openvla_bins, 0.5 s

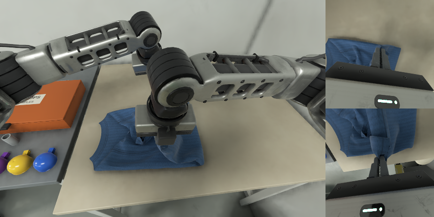R -5 77 359, -9 56 82, 99 -3 12, 4. L -28 -106 521, 6 35 93, 99 -13 -1, 3. Base. Head 0 48. Camera 925, 0 -67 -74

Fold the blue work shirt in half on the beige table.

94 148 148 120 132 124 14 94 148 149 116 131 124 0 128 128 128 128 128
